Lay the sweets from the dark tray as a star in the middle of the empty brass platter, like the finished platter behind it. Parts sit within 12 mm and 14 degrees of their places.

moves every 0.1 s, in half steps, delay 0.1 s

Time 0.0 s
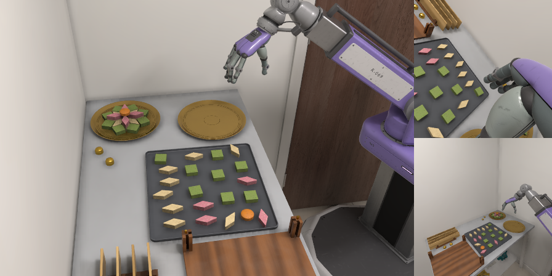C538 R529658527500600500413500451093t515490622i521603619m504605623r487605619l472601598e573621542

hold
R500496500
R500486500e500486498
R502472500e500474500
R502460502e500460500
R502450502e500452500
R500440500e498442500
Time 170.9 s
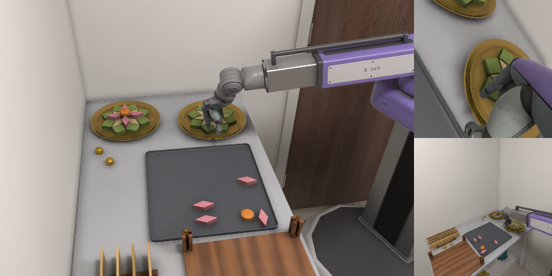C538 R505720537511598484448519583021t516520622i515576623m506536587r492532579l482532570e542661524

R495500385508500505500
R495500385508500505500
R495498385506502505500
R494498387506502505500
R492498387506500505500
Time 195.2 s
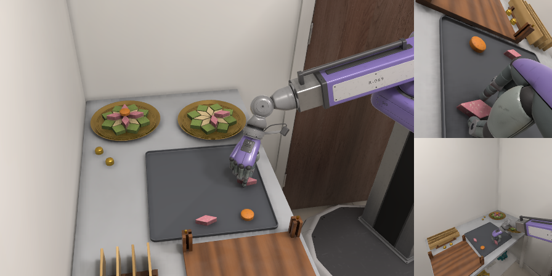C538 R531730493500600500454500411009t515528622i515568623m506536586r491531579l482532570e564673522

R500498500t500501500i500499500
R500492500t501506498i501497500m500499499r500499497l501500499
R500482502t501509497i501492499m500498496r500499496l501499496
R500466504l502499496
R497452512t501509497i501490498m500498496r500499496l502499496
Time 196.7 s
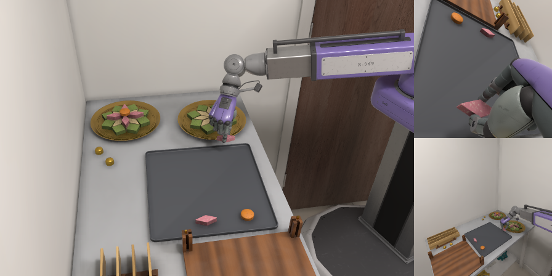C538 R514716532500600499465499406003t515530622i515565623m507532573r492528567l484530557e546662554

R456500604502490500500
R456500606500490500500t501509497m500500498r500501497
R456502606502492500500
R456504602502492500500
R461508593502492500500
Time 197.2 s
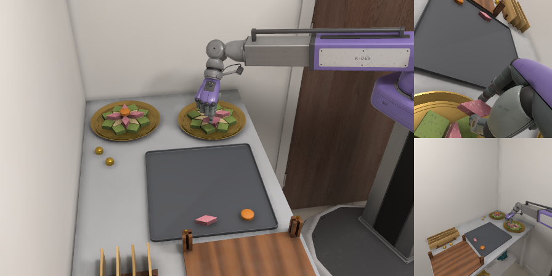C538 R501717560500600500473500404003t515531622i515565623m507532570r492529564l483531556e529663581

R466510581500492500500
R476510562500494500500
R482508545502496500500
R492504523
hold
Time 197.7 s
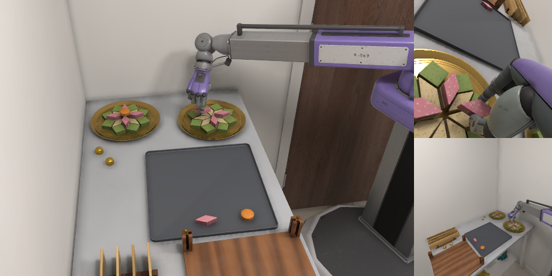C538 R495719575500600500478500402003t515531622i515565623m507532570r492529564l483531556e521665594

hold
hold
hold
R502504500
R502512500
R502522502
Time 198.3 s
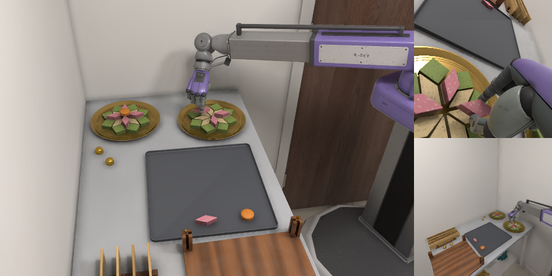C538 R495720575500600500478500402003t515531622i515565623m507532570r492529564l483531556e521666594

R502526500
R502524500
R500518498
hold
hold
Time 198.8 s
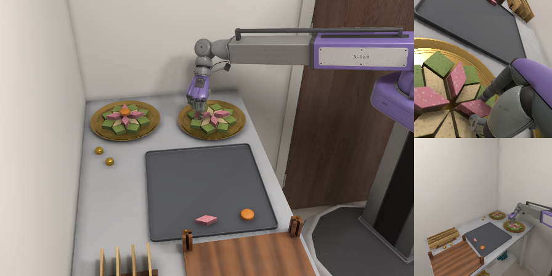C538 R495726575500600500478500402003t515531622i515565623m507532570r492529564l483531556e521671594

R502498500
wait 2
Rt501505499i501496499r500500499
Rt500501500i500501500r500501500l500501500
Rt500499500r499500500l500500499
Rt500499500r500500499l500499500
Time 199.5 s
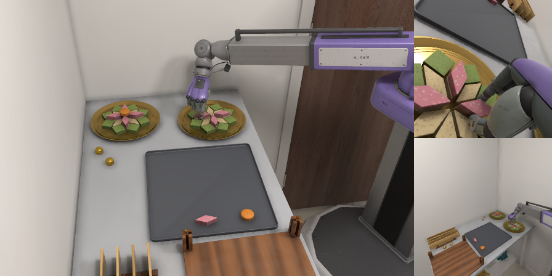C538 R495726575500600500478500402005t515529622i515567623m507532570r491529565l483531555e521671594

Rt500499500i500501500l500499500
Rt500499500l500500501
R502486500t500496500i500504500
R502474496
R502462482t500495500m500500503r500500503l501500503
R502460460m500499507r500501506l500500504
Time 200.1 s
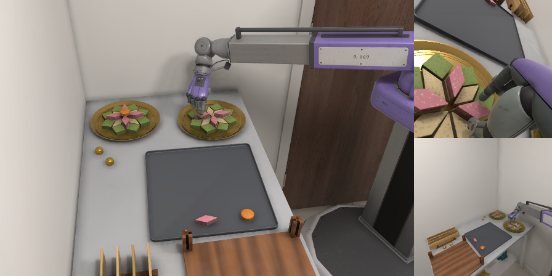C538 R495722574500600500478500403011t514525622i515571623m507532571r492529565l483531556e521668593

R502466432m499502510l500500506
R502478410i500501500m499502507l499501510
R502488394498502500500m500502504r499502508l500501509
R502494388m500503505l500501507
R505498386m500503505r499501504
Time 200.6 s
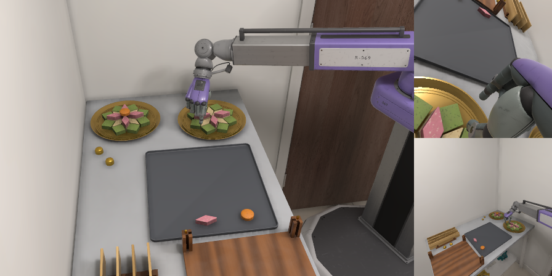C538 R496717552500600500477500403015t514523622i515572623m507534581r491531576l482532568e523663574

R503498382500500500500r500500502l500501502
R503498384m500501503l500501502
R503498384
R503498386
R503498386m500500501
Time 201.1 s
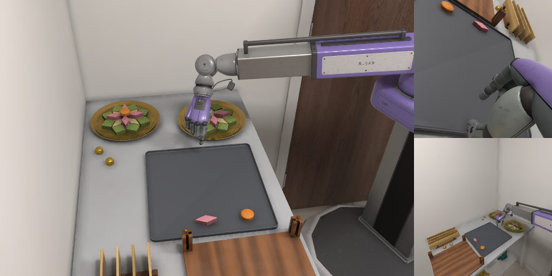C538 R496717523500600501477501403016t514523622i515572623m507536586r491531578l482533570e524663549

R505498384
R505498384498502502500
R503498384
R503498386
R503498384
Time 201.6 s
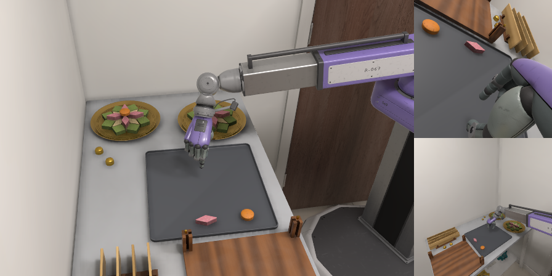C538 R497717497500600500476500403016t514523622i515572623m507536586r491531578l482533570e524663529

R503498384
R503502386500502500500
R502506388
R503512398
R504516412
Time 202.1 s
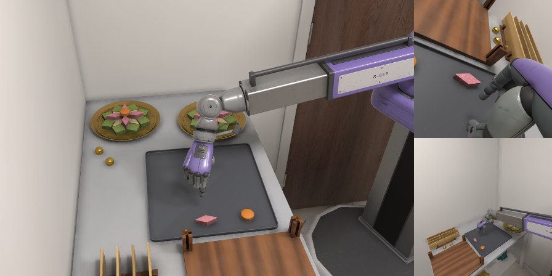C538 R497718466500600501475501403016t514523622i515572623m507536586r491531578l482533570e524664500

R502516436
R502514454
R502508476
hold
hold
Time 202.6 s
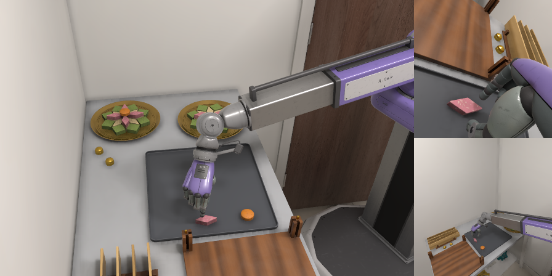C538 R497722455500600500475500403016t514523622i515572623m507536586r491531578l482533570e524667491

hold
hold
hold
R500496504
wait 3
R507512489
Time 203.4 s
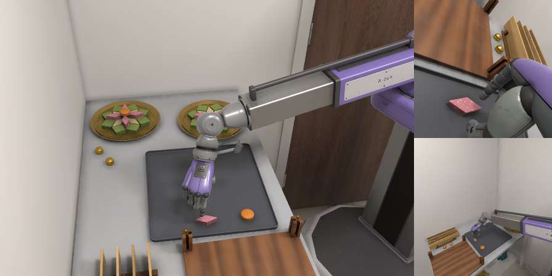C538 R497721456500600500475500403016t514523622i515572623m507536586r491531578l482533570e524667491

R512526477
R510534479
R505532492
R502526502
R502518502
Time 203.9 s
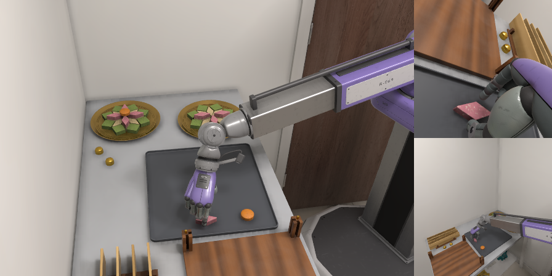C538 R499729452500600500475500403016t514523622i515572623m507536586r491531578l482533570e525673488

R502508502
hold
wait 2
Rt501504500
Rt501507500i500496500
Rt500510500i500493500
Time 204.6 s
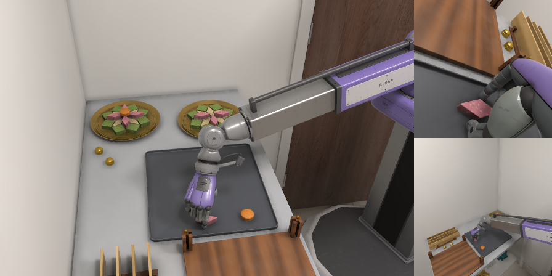C538 R499730452500600500475500403014t515525622i515572623m507536586r491531578l482533570e525675488

Rt500504500i500491500
Rt500504500i500496500
R500496502t500503499i500499500r500500499
R500490502t501509497i501495499m500499497r500499496l501499497
R500480502t501510497i501493499m500498496l502499496
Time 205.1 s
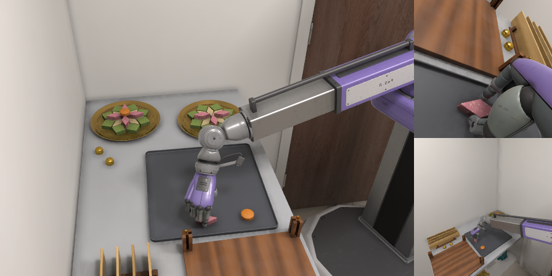C538 R499730452500600500475500403006t515530622i515567623m507536586r491531578l482533570e525674488

R501462506500502500500t501510497i501490498m500498496r500499496
R503448514500504500500m500498496r500499496l502499496
R504442543500514500500m500498496r500499496l501499496
R503448575498524500500m500499496r500499496l501499496
R505464601498534500500m500499496r500499496l501499496
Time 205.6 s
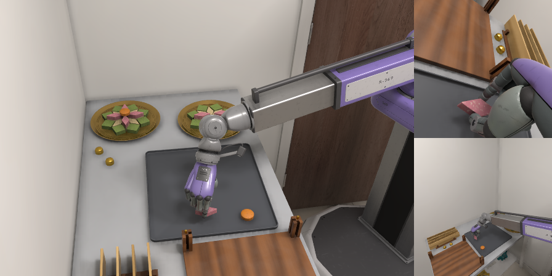C538 R499721456500600500472500404003t515532622i515566623m507534581r492530573l483531564e527667491

R505480617500538500500m500499496r500499496l501500496
R507492623502540500500m500499496r500499496
R505496623502540500500m500499496r500499496
R505498623500542500500m500499496r500500496l500501498
R504498625500542500500
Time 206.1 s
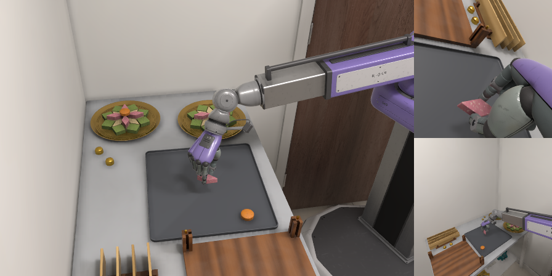C538 R500716486500600500440500420002t515532622i515566623m507532574r492528568l484530558e539662517

R506500625502542500500m500500497r500500497
R505500623502540500500
R505500623502540500500m500501498r500500497
R505498623502540500500
R505498623502540500500
